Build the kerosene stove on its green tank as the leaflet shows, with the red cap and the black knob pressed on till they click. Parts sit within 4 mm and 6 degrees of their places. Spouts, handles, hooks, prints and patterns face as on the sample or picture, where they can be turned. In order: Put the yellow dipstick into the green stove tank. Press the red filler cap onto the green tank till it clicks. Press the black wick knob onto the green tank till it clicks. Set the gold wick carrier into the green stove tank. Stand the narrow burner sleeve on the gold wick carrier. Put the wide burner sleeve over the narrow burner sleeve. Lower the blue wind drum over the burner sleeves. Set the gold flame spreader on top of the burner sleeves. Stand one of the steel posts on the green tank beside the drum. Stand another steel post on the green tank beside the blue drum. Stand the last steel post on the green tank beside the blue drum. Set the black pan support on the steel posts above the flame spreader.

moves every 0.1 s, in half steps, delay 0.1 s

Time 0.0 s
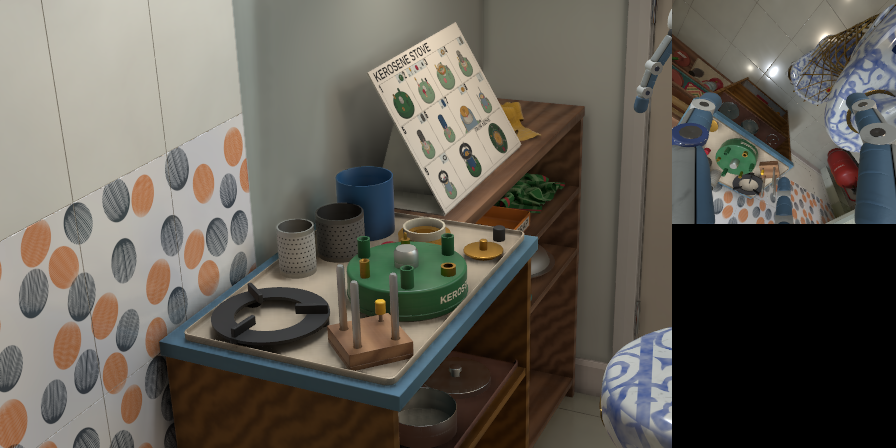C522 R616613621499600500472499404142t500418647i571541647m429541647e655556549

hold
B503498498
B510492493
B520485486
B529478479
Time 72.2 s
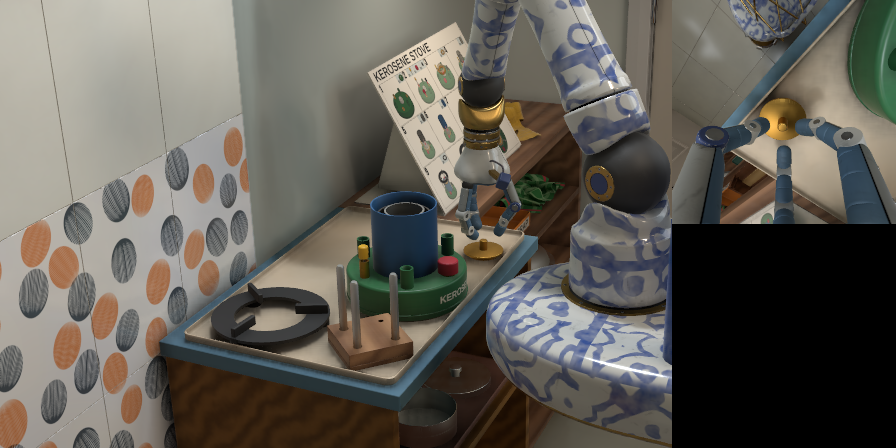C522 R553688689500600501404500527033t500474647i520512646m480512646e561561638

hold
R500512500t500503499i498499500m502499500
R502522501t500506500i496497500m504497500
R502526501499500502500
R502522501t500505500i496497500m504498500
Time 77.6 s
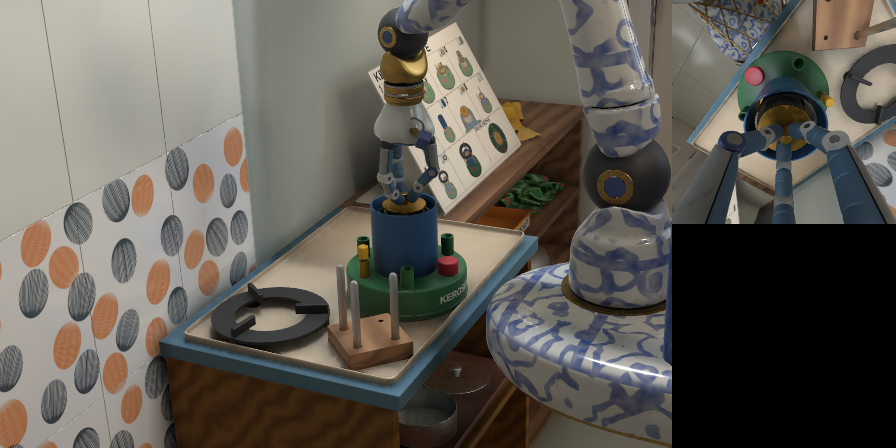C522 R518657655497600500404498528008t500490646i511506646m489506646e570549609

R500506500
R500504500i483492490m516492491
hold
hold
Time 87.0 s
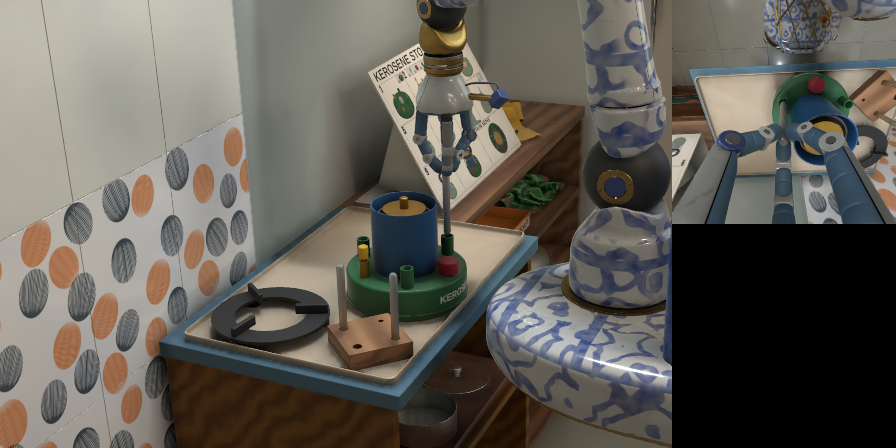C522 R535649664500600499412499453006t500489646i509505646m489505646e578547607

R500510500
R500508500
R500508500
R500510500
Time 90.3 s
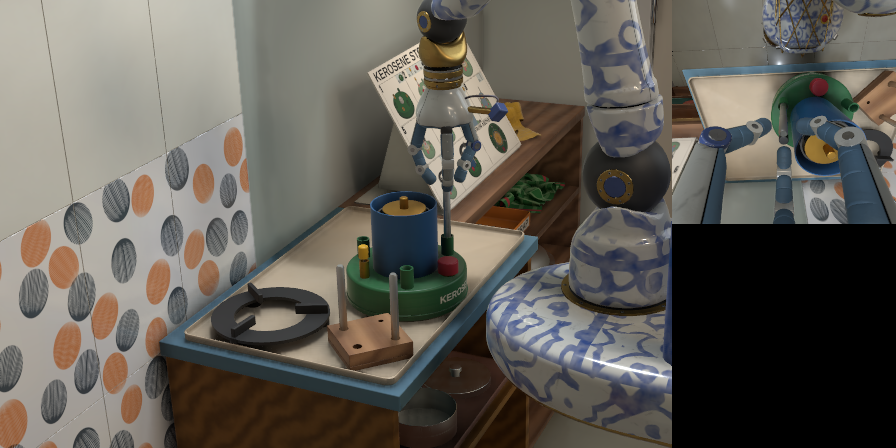C522 R535653663500600499412499453033t500475647i521512646m478513647e576548608

R465482462
R451498448
R442510437500502500500
R435518430
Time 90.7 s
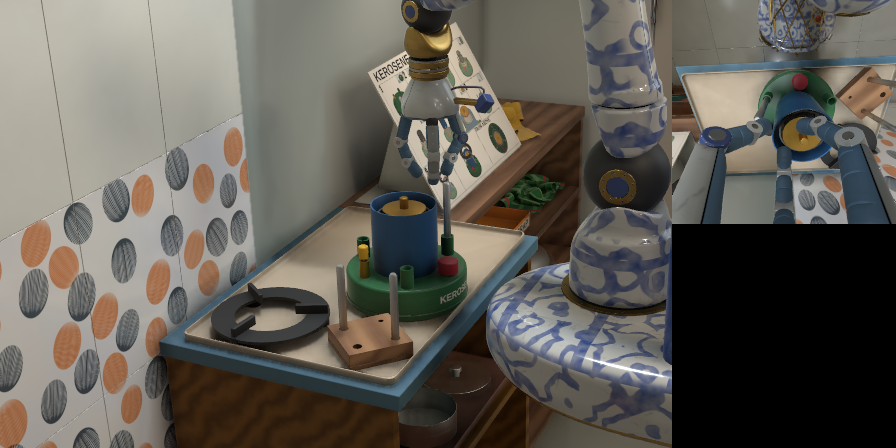C522 R527649655500600499412499453033t500475647i521512646m479513647e578547605

R434520428
R435520430501500502500
R436518428
R436518428
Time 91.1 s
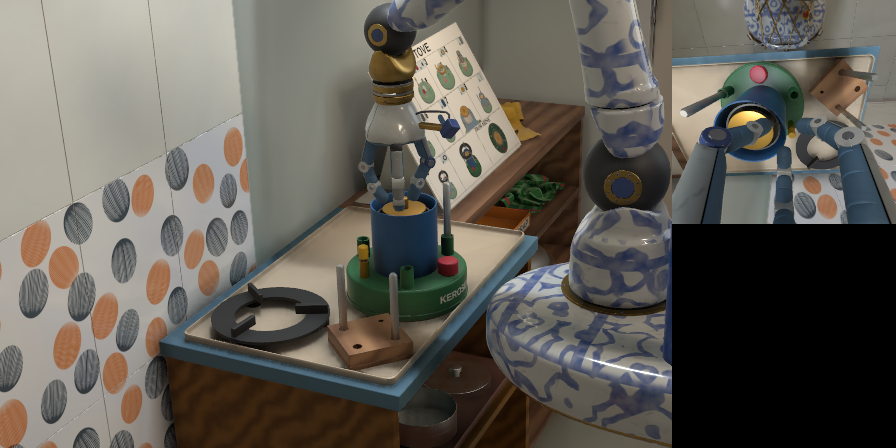C522 R513653640500600499412500453033t500475647i521512646m479513647e573548604

R435520430
R437520431
R442520435
R455522449
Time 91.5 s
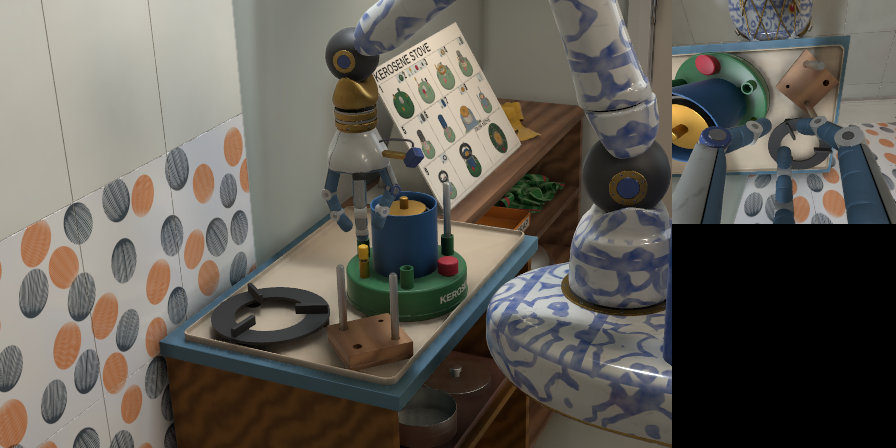C522 R499657624500600500412500453033t500475647i521512646m479513647e564550602

R471522470499500502500
R488516486
R497508495
R500502500
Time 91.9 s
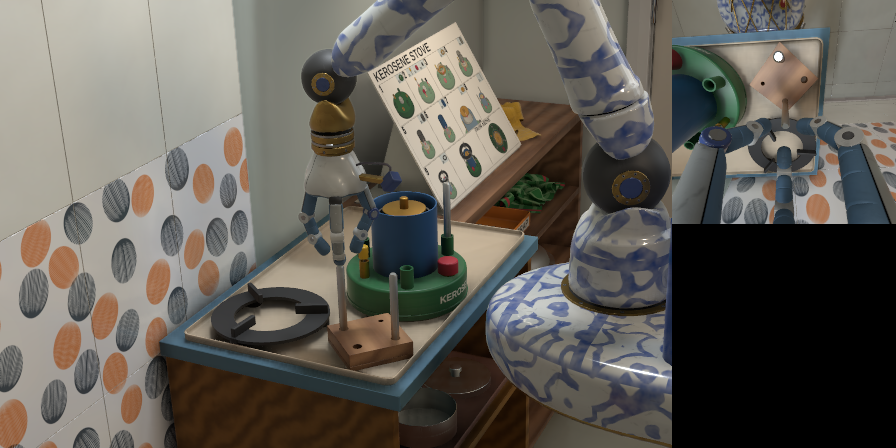C522 R492662616500600500411500454033t500475647i521512646m479513647e558552601

hold
hold
hold
R500514500t500503500i498499500m503498500
R500528500t500506500i496498500m505497500
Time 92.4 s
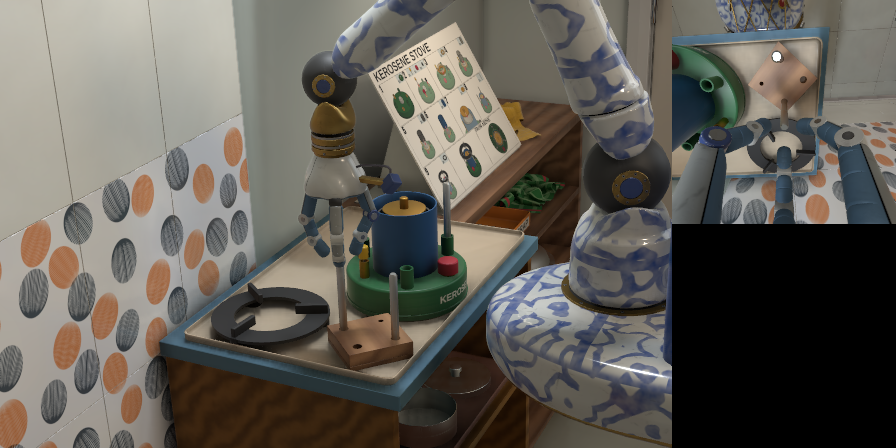C522 R492662616500600500411499453033t500475647i521512646m479513647e558552601

R500532500
R500530500t500506500i496498500m505497500
R500518500t500506500i496498500m505497500
R500506500t500506500i496498500m505497500
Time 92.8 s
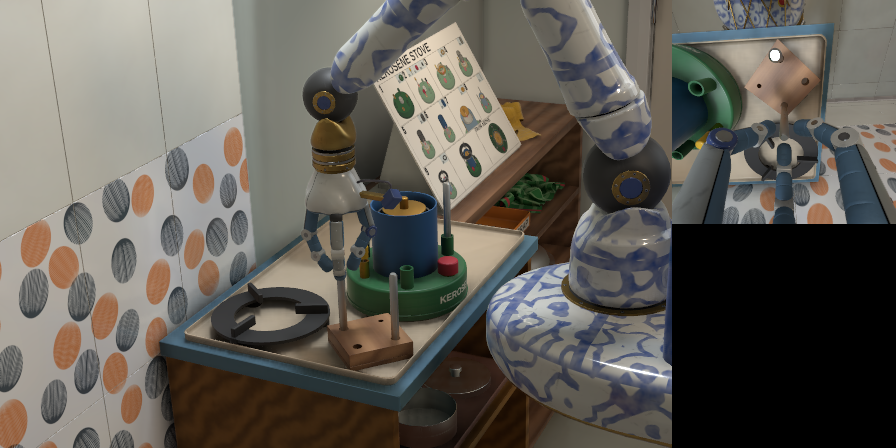C522 R492669616500600500411500454023t500482647i518510646m483510647e554553602

Rt500506499i496498500m505497499
Rt500506499i496497500m505497499
Rt500505500i496497500m505497500
Rt500499500i496497500m500499500
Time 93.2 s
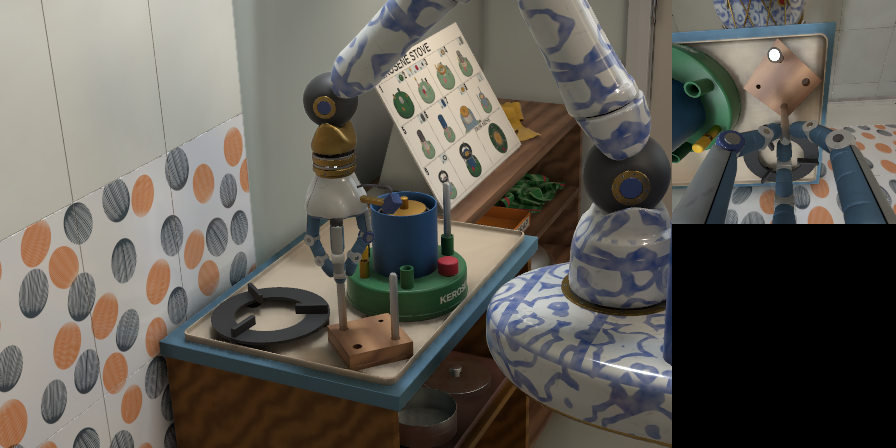C522 R492669616500600500411500454011t500489646i513508647m489507647e553554602

Rt500502499i496498498m504497498
Rt500508495i490494494m511493493
Rt500514493i485492490m517491489
Rt500511494i488494492m514493491
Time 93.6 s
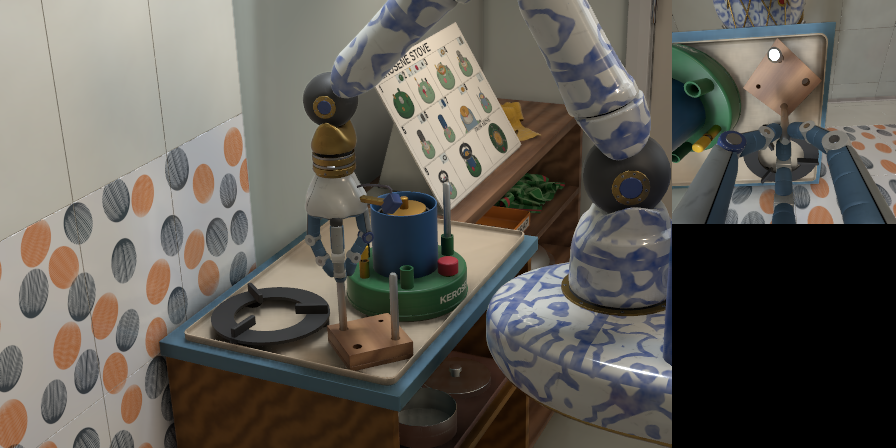C522 R492669616500600500411499454008t500489647i511506647m490506647e553554602

Ri488494493m513493492
hold
R500496500i488493493
R500484500
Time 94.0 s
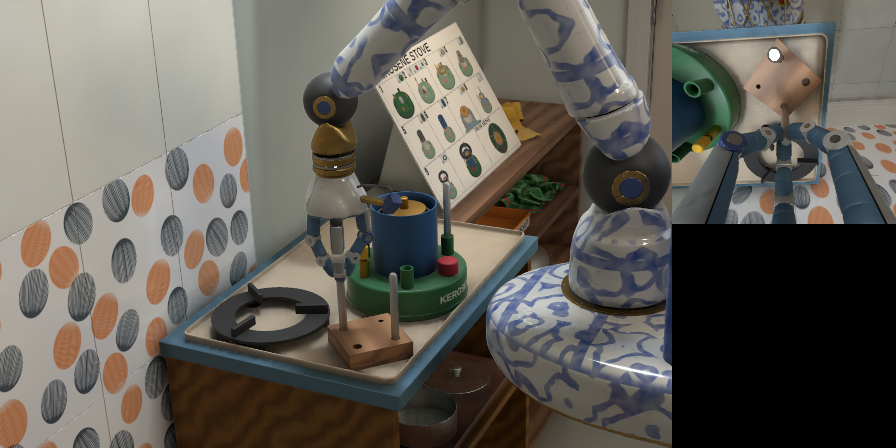C522 R492669616500600500411499454006t500491646i511506646m490505646e553554602

R502468501
R507456504
R514450510
R532450526500502500500i487493493m514492492
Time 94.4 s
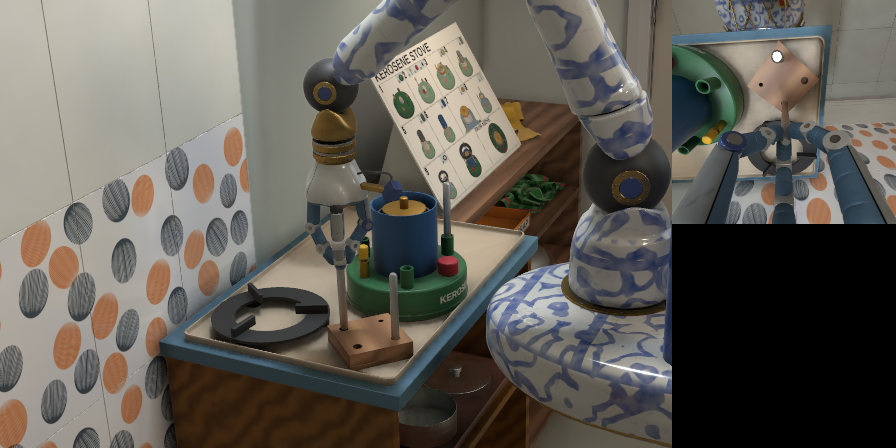C522 R493663617499600500411499453006t500491646i511506646m490505646e557552601

R554454541t500512494i485492491m515491490
R569458550t500513493i483490490m517490489
R571460555501500498500t500514492i483490489m518490488
R570464552
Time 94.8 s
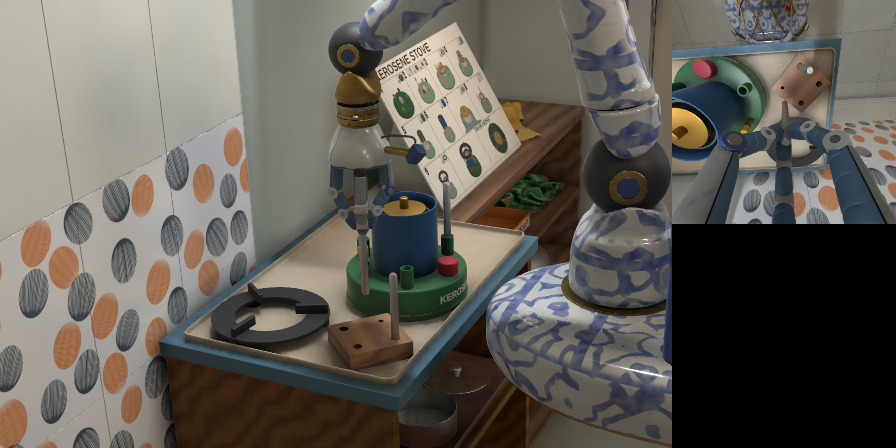C522 R503653625499600499411499454006t500491646i511506646m491505646e570548601

R563470546
R543486532
R524502518
R508506509
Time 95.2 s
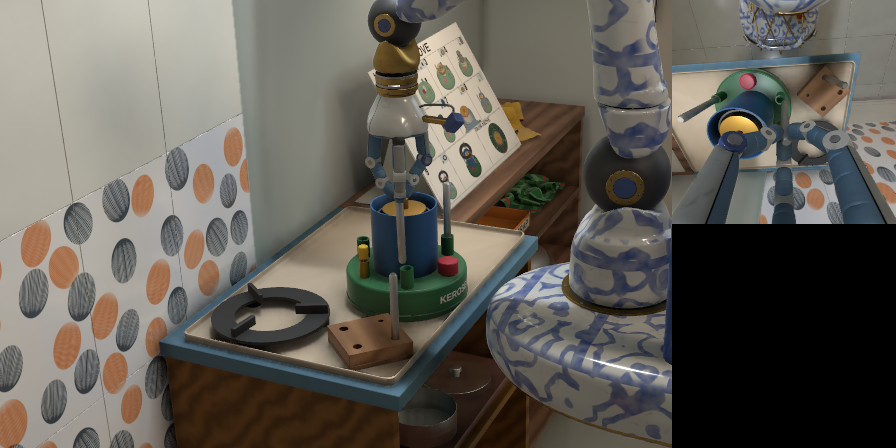C522 R516647634499600499411499454006t500491646i511506646m491505646e581546601

Rt500511494i485491491m515491490
R500500500t500509495i488493493m513493492
hold
hold
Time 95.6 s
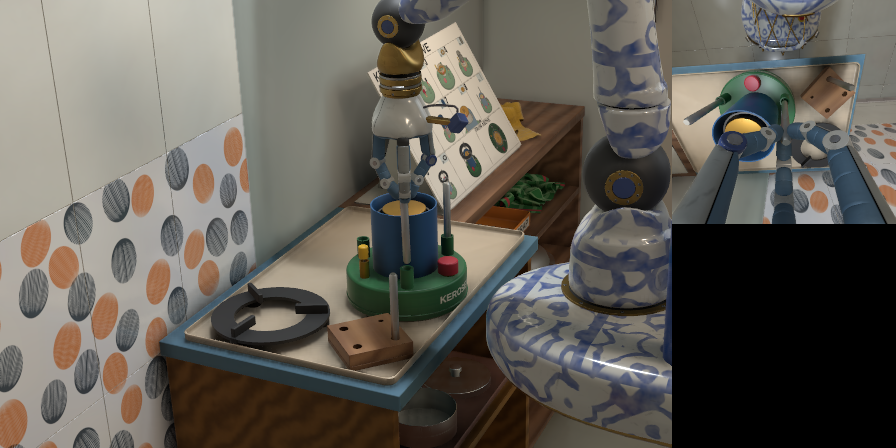C522 R517648635500600500411499454006t500491646i511506646m490505646e581546601

R500504500
R501508502499500502500
R501510502
R500510500
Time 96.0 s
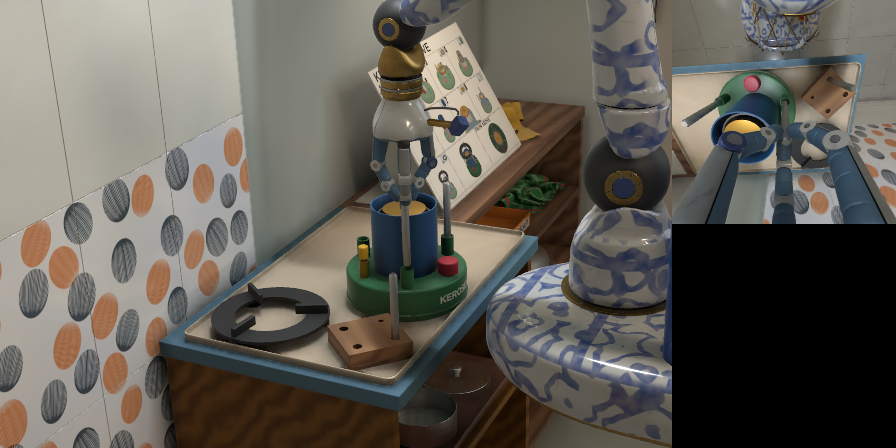C522 R517649635499600499411499454006t500491646i511506646m490505646e580546601

R498510499
R500510500
R500508500
R500508500
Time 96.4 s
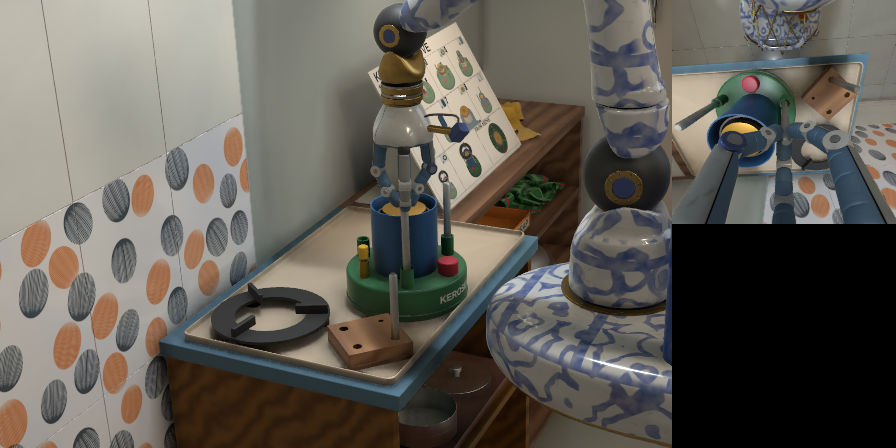C522 R517652635499600499411499454006t500491646i511506646m490505646e579547601

R500510500
R502510501
R500510500
R500508500
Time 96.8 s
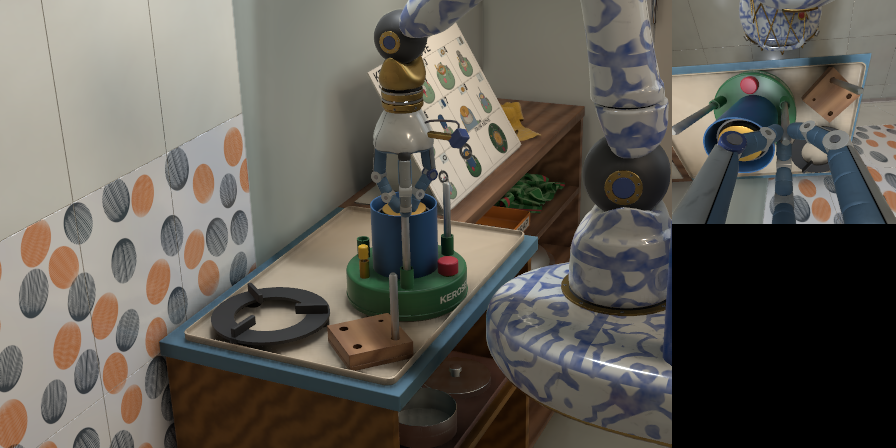C522 R517654635499600499411499454006t500491646i511506646m490505646e578547602

R500508500
R500510500
R500510500
R500510500
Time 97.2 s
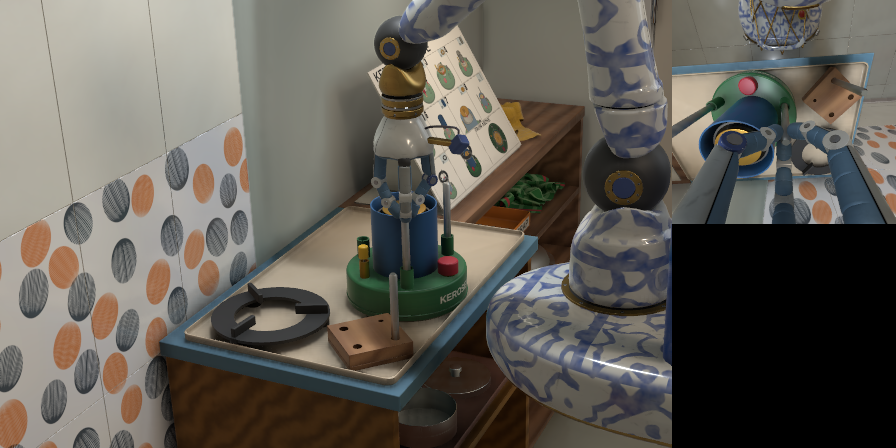C522 R517656635499600500411499454006t500491646i511506646m490505646e577547602

R502510501
R500508500
R500504500
hold
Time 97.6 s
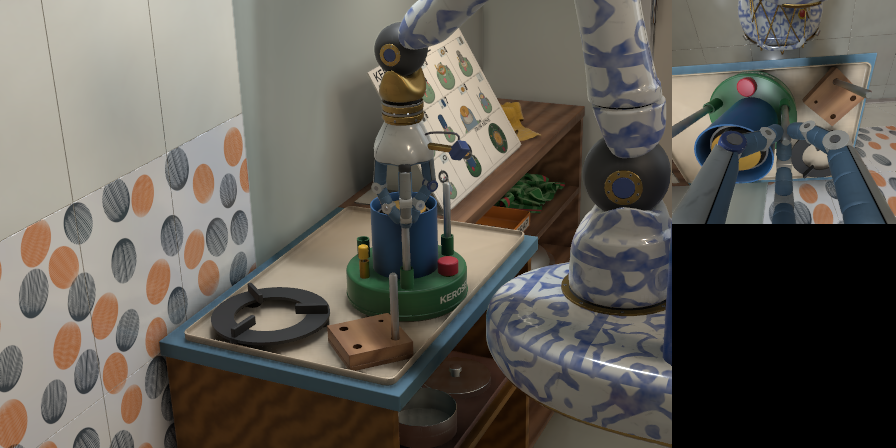C522 R517658635499600500411499454006t500491646i511506646m490505646e575547603

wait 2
Rt500505497i493496496m507496496
Rt500501500i499500500m501500500
Rt500499500i501500500m499500500
Rt500499500i501501500m499501500
Rt500498499i502501499m498501499
Rt500497500i502501500
Rt500491500i507504500m493504500
Rt500488501i509505501m491505501
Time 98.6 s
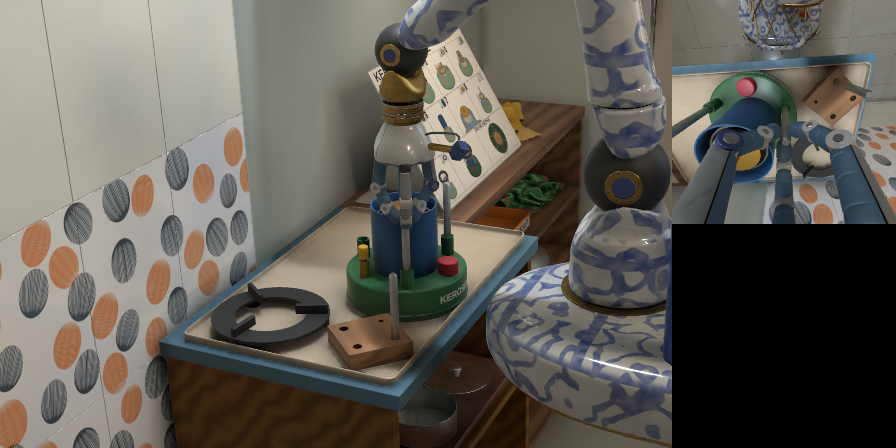C522 R517658635499600500411499454012t500488646i514508646m488507646e575547603

R500500500i506504500
Rm495503500
Rt500498500i501501500
hold
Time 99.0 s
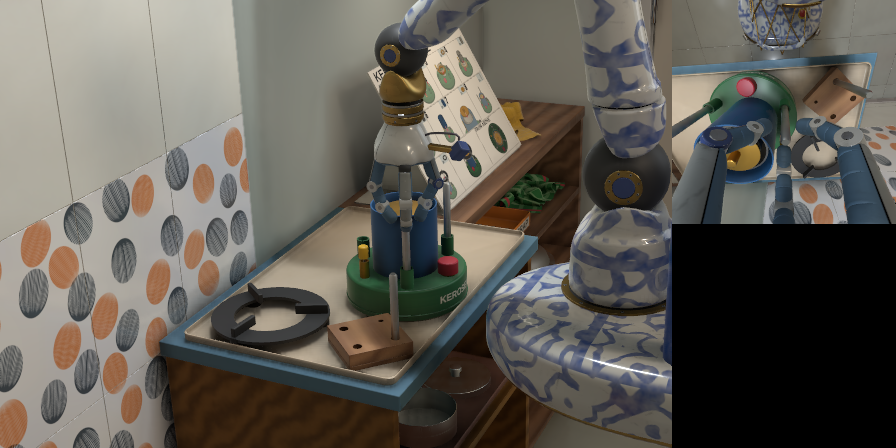C522 R517658635499600500411499454032t500476647i521512646m480512647e575547603

R500492500
R500476500500502500500
R501462498500510500500
R498456491500522500500
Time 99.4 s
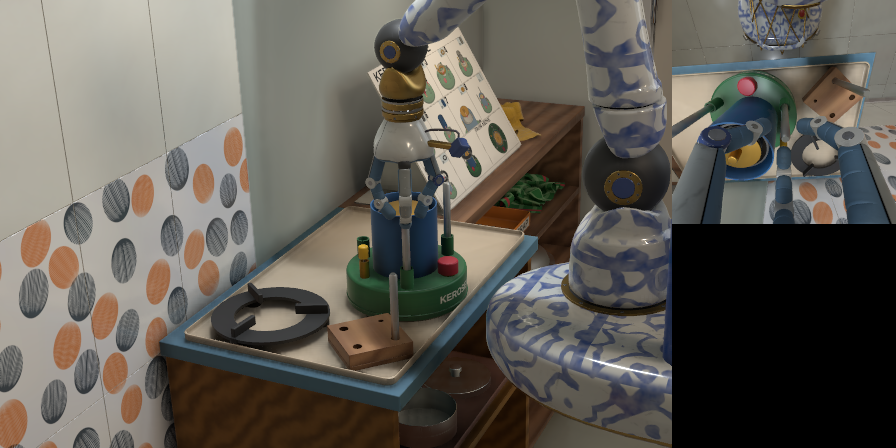C522 R517656635499600500411499455033t500475647i521512646m479512646e577547602

R495464482500532500500
R494482473500534500500
R493496467500536500500
R493506467500536500500
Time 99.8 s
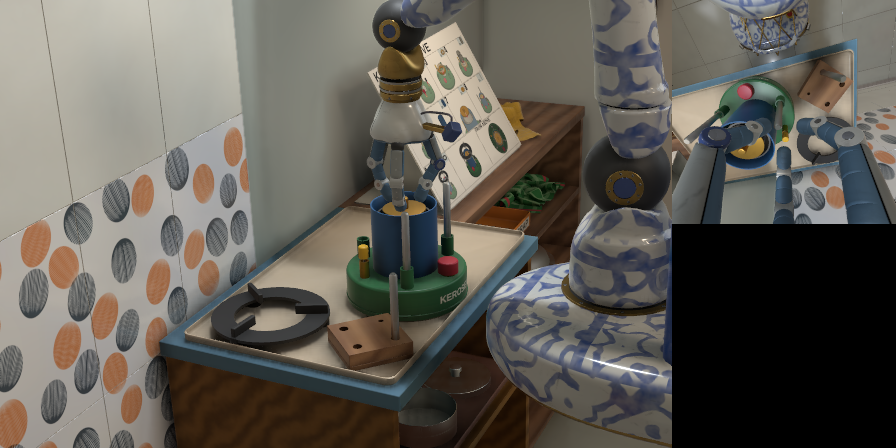C522 R516649632498600500403499474033t500475647i521512646m479512646e582546600

R493512467498536499500
R491512466498536499500
R491512468500536500500
R493512469500534500500
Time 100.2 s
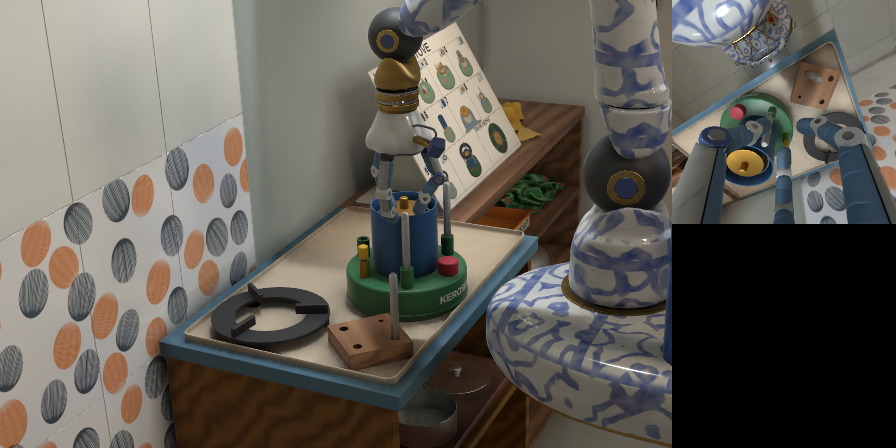C522 R515651624499600500400499502033t500475647i521512646m479512646e581546599

R495512469499534502500
R493510469499536502500
R493510469500536500500
R491512466498534499500
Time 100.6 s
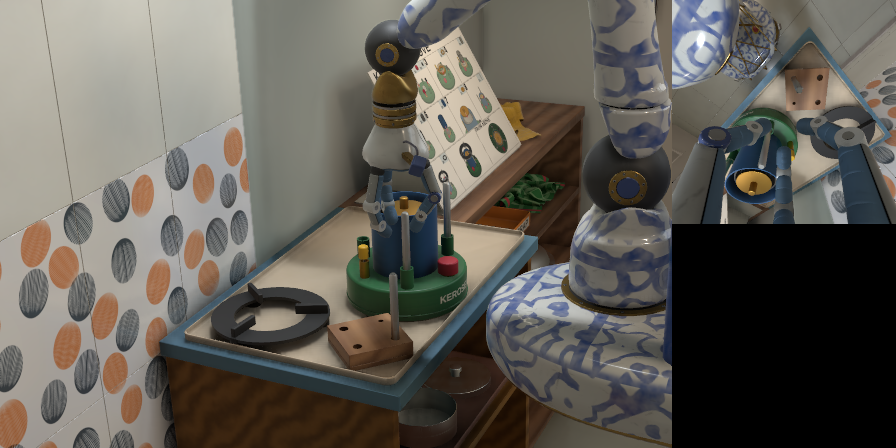C522 R513653617499600500404499529033t500475647i521512646m479512646e580546599

R491516466498534499500
R493520467500536500500
R494526471499532502500
R496532480499522502500
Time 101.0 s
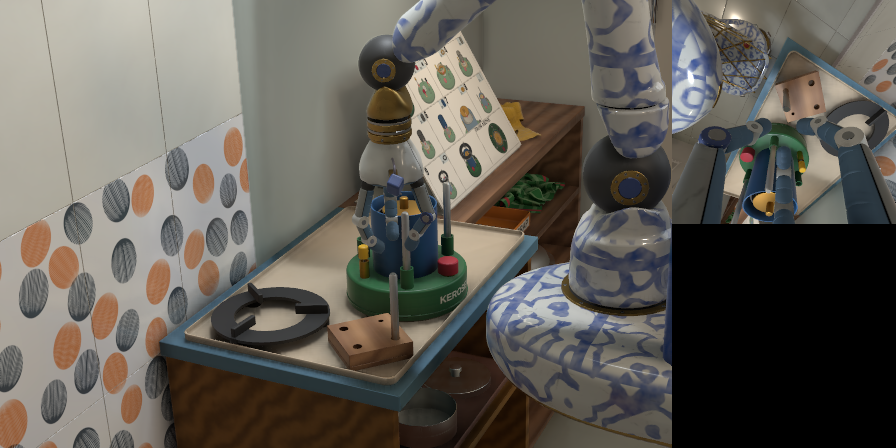C522 R511657610500600500415500553033t500475647i521512646m479512646e577547598

R497528491500512500500
R499514498
hold
hold
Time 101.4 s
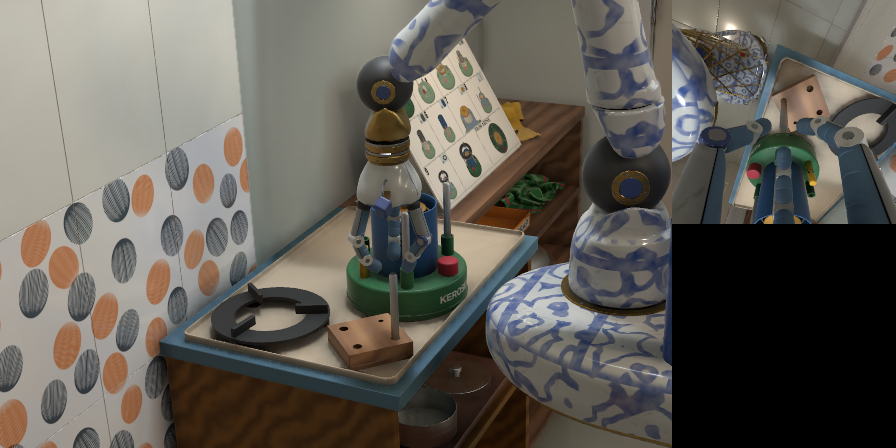C522 R511662607500600500422500562033t500475647i521512646m479512646e573547598

hold
R500514500t500502500i498499500m501499500
R500528500t500505500i496498500m504498500
R500534500498502499500t500505500
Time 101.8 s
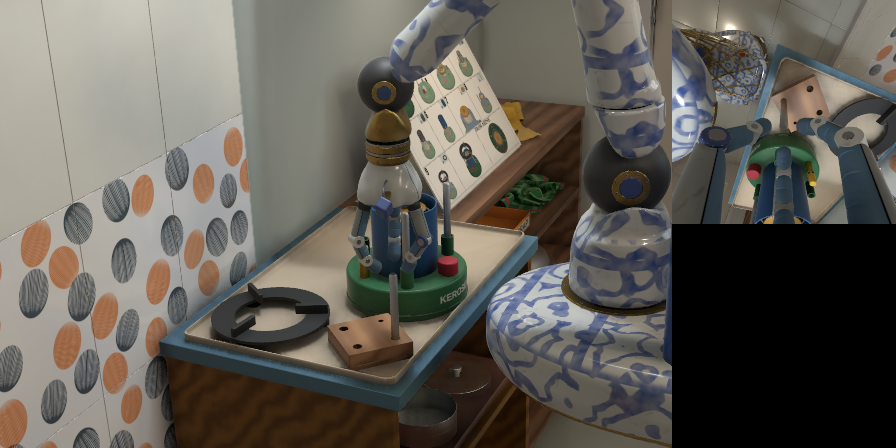C522 R511663607500600500422500562033t500476647i521512646m479512646e573547599

R500530500t500505500i496498500m504498500
R500518500t500505500i496498500m504498500
Rt500505500i496498500m504498500
Rt500505500i496497500m504498500
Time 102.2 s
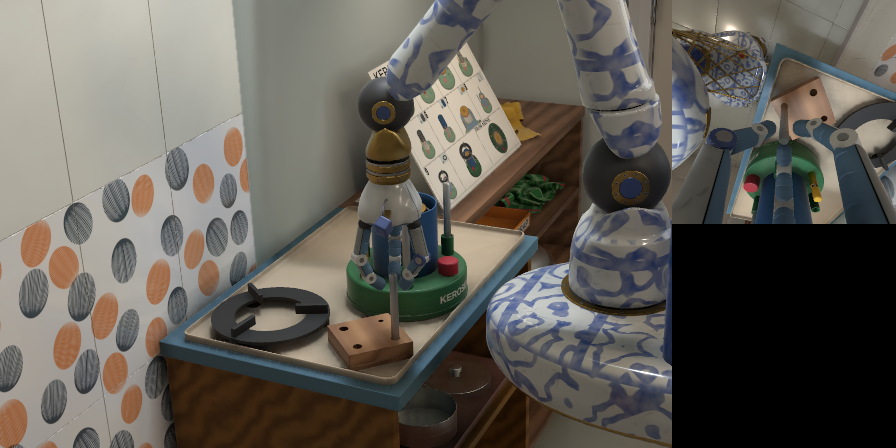C522 R511669607500600500422500563022t500482647i517510647m483510646e568548599

Rt500505500i496497500m504498500
Rt500505500i496497500m504497500
Rt500505500i496498500m504497500
Rt500505500i495498500m504497500
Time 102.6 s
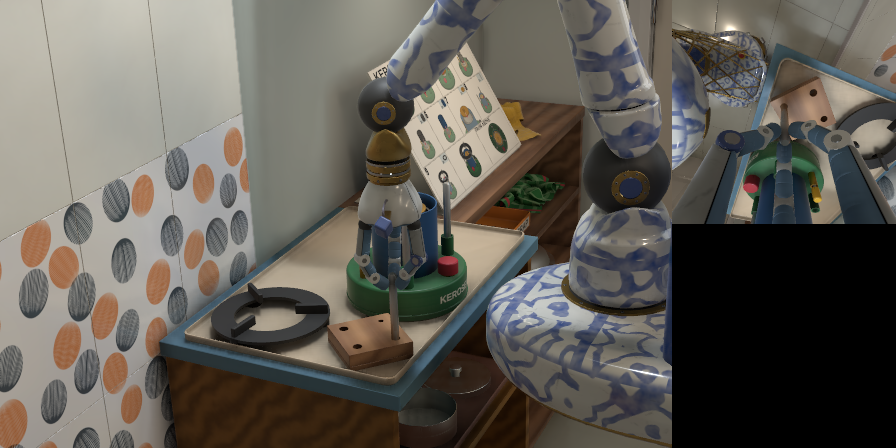C522 R511669607500600500422500563011t500488647i512507647m488507647e568548599

Rt500503498i496498498m504498498
Rt500508495i489493493m511494493
Rt500513492i482489488m518490488
Rt500514491i481489487m519489487
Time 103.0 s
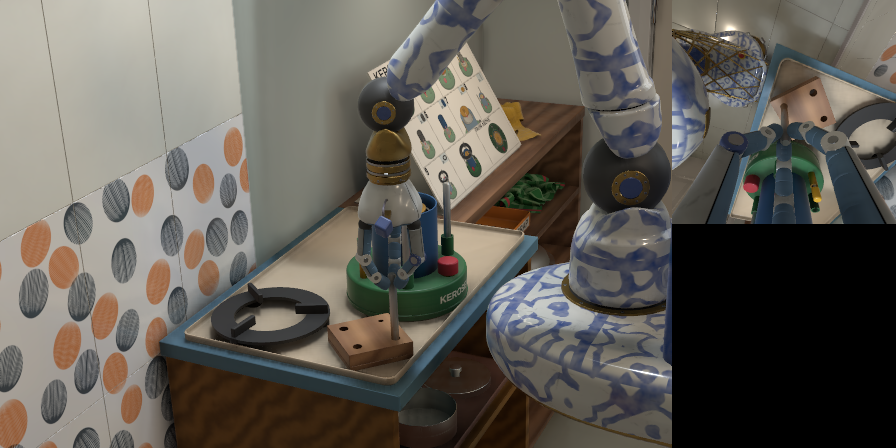C522 R511669607500600500422500563007t500490647i511506647m489506647e568548599

Rt500514492m518490488
R502498501i482490488
R502484501t500513493
R500468500
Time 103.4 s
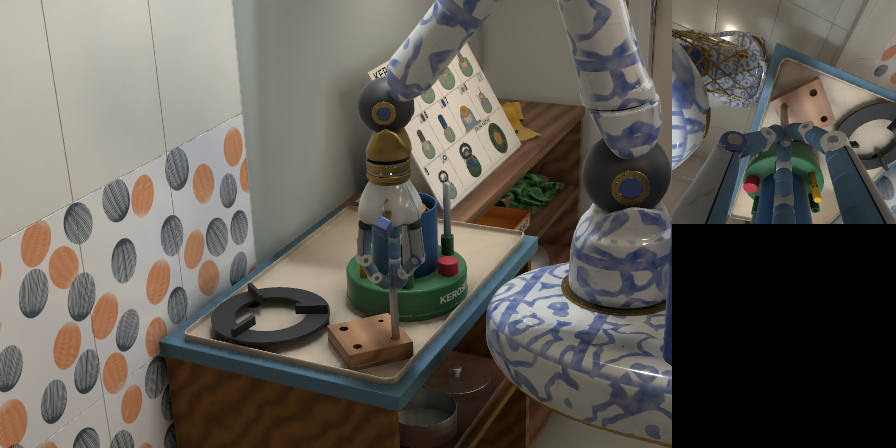C522 R511669607500600500422500563006t500491646i510505646m490506646e568548599

R500452500500504500500
R499442502500508500500
R500430508500514500500
R498424514500520500500
